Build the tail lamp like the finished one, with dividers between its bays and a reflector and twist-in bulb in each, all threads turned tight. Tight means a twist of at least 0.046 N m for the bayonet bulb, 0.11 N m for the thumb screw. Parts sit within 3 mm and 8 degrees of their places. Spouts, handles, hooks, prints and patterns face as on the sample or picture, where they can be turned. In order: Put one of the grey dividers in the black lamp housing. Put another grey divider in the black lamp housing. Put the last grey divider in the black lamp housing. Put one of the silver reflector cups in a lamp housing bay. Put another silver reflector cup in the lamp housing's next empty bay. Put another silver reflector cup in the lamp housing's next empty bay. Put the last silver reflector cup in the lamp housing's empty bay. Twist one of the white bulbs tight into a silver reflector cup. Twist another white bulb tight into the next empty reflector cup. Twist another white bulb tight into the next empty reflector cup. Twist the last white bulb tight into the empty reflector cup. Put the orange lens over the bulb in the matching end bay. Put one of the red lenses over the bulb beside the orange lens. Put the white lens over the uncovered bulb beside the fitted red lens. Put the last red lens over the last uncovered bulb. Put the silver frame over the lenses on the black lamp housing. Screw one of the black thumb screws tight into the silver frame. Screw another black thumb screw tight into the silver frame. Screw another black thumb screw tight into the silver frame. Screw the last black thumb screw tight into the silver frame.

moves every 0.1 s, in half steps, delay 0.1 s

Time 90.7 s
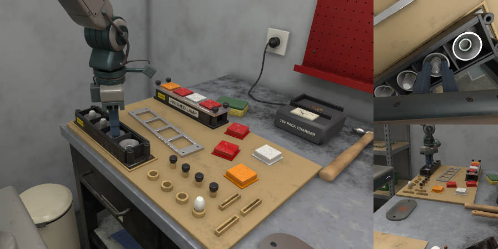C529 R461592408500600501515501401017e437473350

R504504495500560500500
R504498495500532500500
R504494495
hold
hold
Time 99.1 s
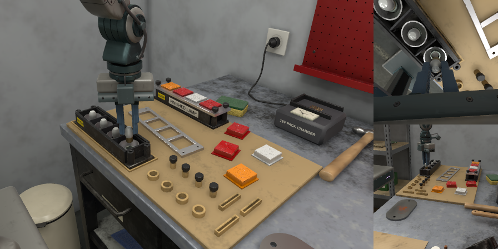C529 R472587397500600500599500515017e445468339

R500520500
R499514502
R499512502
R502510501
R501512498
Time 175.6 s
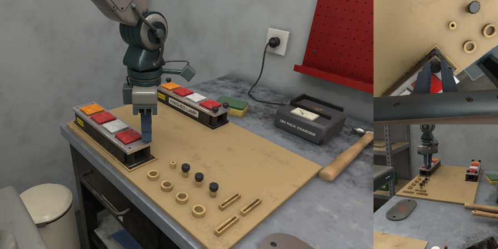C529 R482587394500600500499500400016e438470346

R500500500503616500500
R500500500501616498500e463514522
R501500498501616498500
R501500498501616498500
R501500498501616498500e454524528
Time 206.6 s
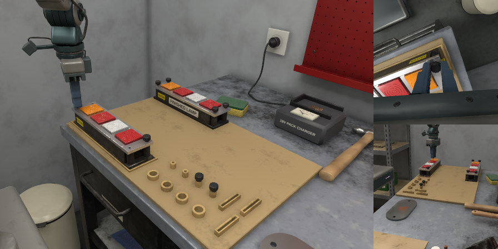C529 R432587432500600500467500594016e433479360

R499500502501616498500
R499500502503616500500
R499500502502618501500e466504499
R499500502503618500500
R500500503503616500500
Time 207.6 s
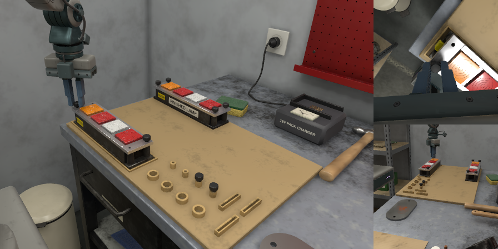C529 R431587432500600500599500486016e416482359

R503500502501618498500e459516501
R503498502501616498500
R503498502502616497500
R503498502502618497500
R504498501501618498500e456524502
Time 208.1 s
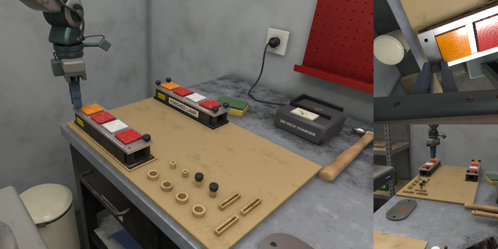C529 R431587432500600499539500408016e407486360

R504498501503616500500
R503498500501616498500
R503498500501618498500
R503498500501618498500e458530503
R503498500501616498500
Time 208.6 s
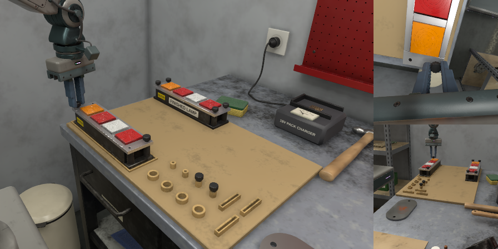C529 R431587433500600499441499420016e397492361

R503498500502592497500
R503498500501548498500
R501498498501514498500
hold
hold
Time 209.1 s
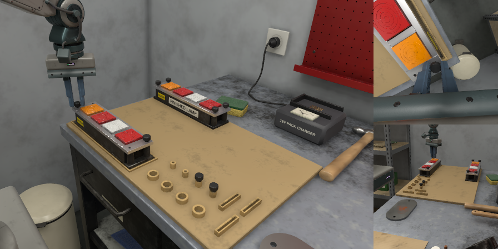C529 R431587433500600500405500470016e391497361

R501498498500498500514
hold
hold
hold
R500500500500476500500
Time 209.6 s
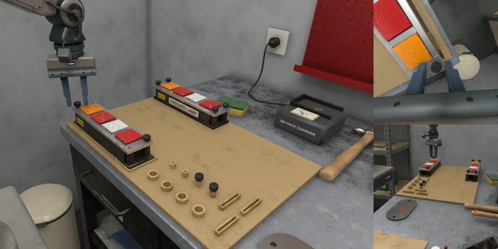C529 R431587433500600500405500469030e391496361

R500500500500432500500e515484497
R500498500500398500500
R501500498498386499500
R500498500498384499500
R500498500499384502500e539474495
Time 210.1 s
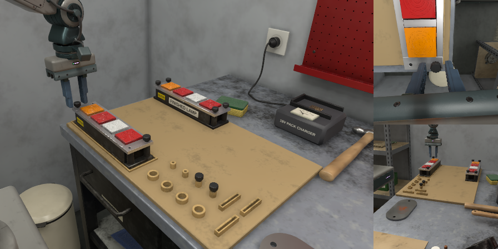C529 R431587433500600500439500420030e396492361

R500498500499382502500
R501500498497382500500
R500498500498384499500
R500498500500384500500e537482498
R500500500499384502500
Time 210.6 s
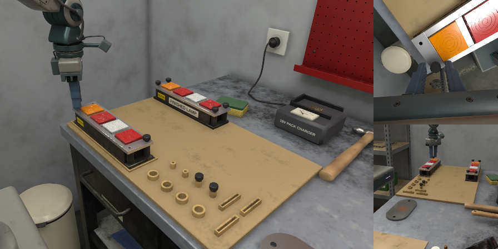C529 R431586433500600500537500407030e407486360

R500500500497384500500
R500500500498384499500
R501500498500384500500e534488498
R501500498499384502500
R500500500497384500500
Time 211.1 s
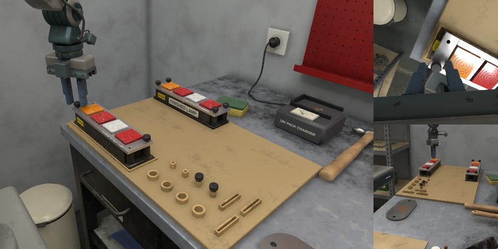C529 R431586433500600500599500484030e416482359

R500500500498384499500
R500498500500384500500e530492500
R500498500499384502500
R500500500499384502500
R500502500500382500500
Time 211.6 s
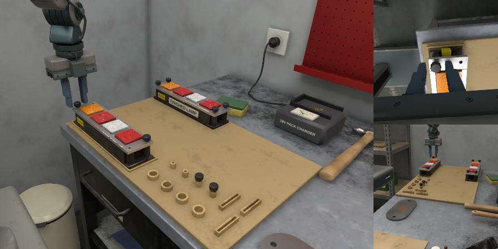C529 R431586433500600500565500576030e425480359

R501500498500382500500
R498500499498384499500e524498501
R500500500498384499500
R498502499500384500500
R501500498499384502500
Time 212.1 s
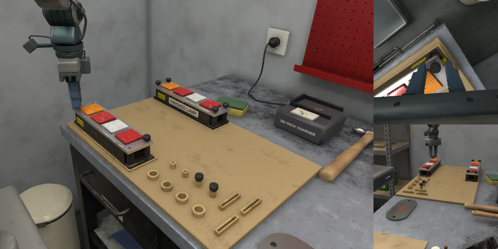C529 R431586433501600500458500591030e435479360

R501500498499384502500e527500501
R500500500500384500500
R497500500500408500500
R500500500500452500500
hold
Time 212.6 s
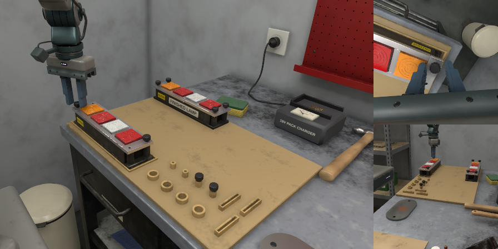C529 R431586432500600500404500527030e440479360

R500500500
R500498500500500500480
hold
hold
hold
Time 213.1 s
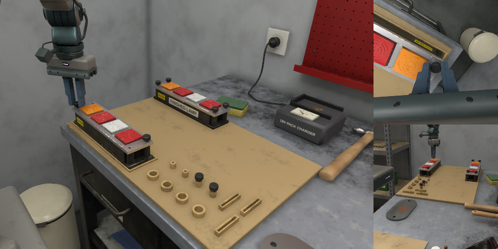C529 R432587432500600500402500521017e441479360

R500500500500526500500
R500500500500570500500
R500500500500602500500
R500500500502614501500e467500497
R500500500502616501500
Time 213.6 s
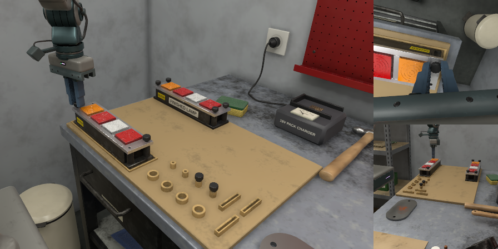C529 R432587432500600500418500558017e438479360

R500500500501616498500
R500500500501616498500
R500500500501618498500
R500500500502618501500e466502499
R500500500502616501500
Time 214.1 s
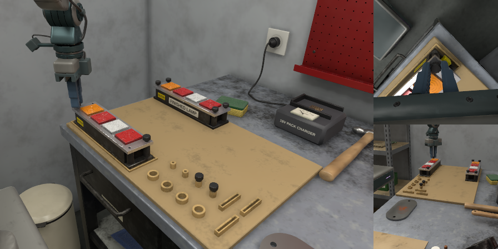C529 R432587433500600500507500600017e430479360

R500500500501616498500
R500500500501616498500
R500500500501616498500
R500500500503616500500e463508499
R500500500503616500500
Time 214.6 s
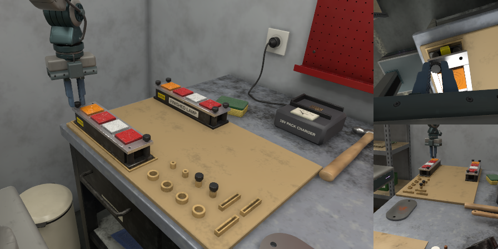C529 R431587433500600500589500545017e422480360

R500500500501616498500
R500500500500618500500
R500500500501618498500e459514501
R500500500501616498500
R500500500501616498500
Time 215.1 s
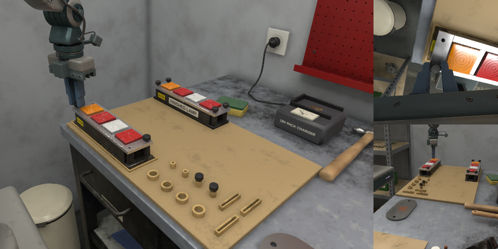C529 R431587433500600500579500438017e411484360

R500500500503616500500e459520501
R502500501503616500500
R502498501503616500500
R502498501503616500500e458524503
R502498501503616500500
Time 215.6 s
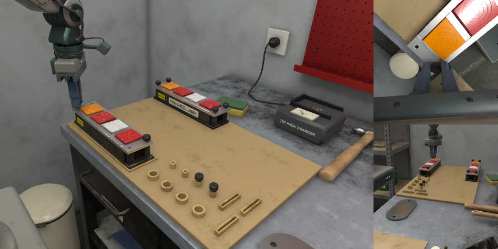C529 R431587433500600500498500400017e403488360

R500498500501618498500
R502498501501618498500
R502498501501616498500e459534504
R502498501504592498500
R500498500502548497500
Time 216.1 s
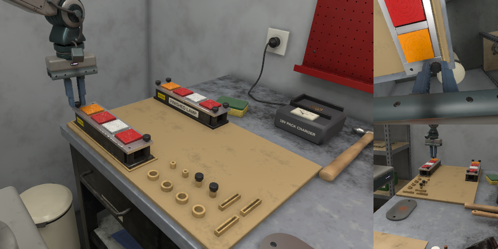C529 R431587433499600499409499458017e391497362

R500498500501514498500
hold
hold
R500498500500500500513
hold
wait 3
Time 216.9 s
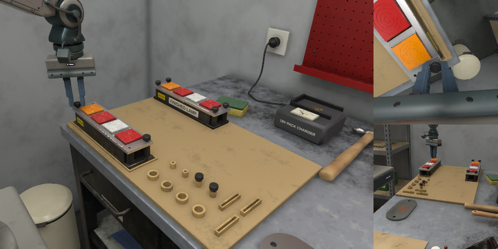C529 R431587433500600500405500470017e390497361

hold
R501500498500474500500
R501500498500430500500
R501500498499398502500
R500500500497386500500e535472497
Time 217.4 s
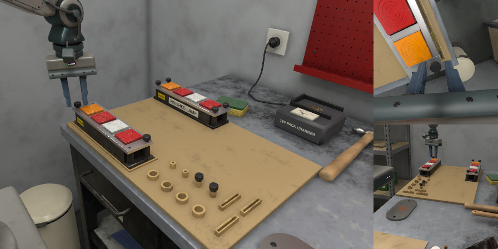C529 R431587433500600500413500450030e393495361

R500498500498384499500
R500498500500384500500
R501498498499384502500e540474498
R502498501497382500500
R497500500497382500500
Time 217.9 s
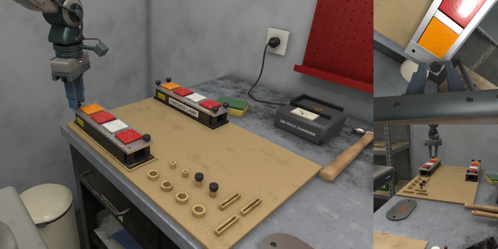C529 R432586433500600500496500400030e403488360

R500500500500384500500
R502500497500384500500e535484497
R501498498499384502500
R500500500497384500500
R502498501498384499500
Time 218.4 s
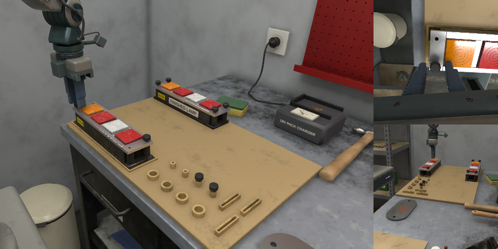C529 R431587432500600500584500446030e412483359

R500500500500384500500e533490500
R498500499499384502500
R500500500497384500500
R500498500498384499500
R500498500500384500500e528494499
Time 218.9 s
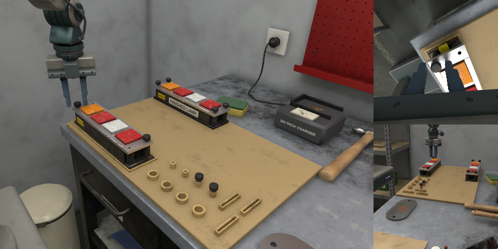C529 R431586433500600500590500544030e422480360

R500500497500384500500
R500502500499384502500
R500500500499384502500
R502500501500384500500
R501500498500382500500e526498499
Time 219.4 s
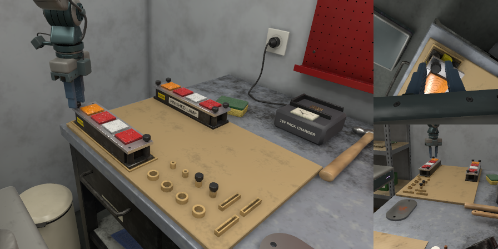C529 R431586433500600500509500600030e430479360

R498500499500382500500
R498500499500384500500
R500500500500384500500
R501500498498384499500
R500500500498408499500
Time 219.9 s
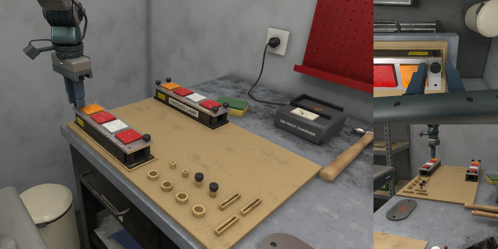C529 R431586432500600500419500559030e438479360

R500500500500452500500e507500500
hold
hold
R500500500500500500481
hold
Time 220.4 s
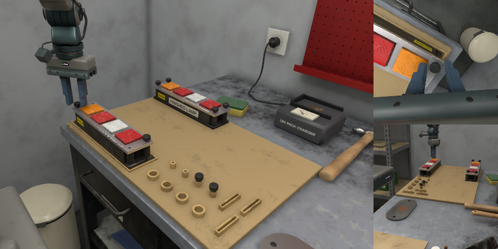C529 R431586432500600500402500521030e441479360

hold
hold
R500500500500526500500
R500500500500570500500
R500500500502602501490
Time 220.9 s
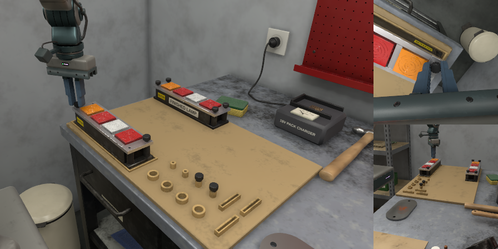C529 R432587432501600500403500526016e440479360

R500500500502614501500
R500500500500616500500e464500498
R500500500500618500500
R500500500501618498500
R500500500501616498500
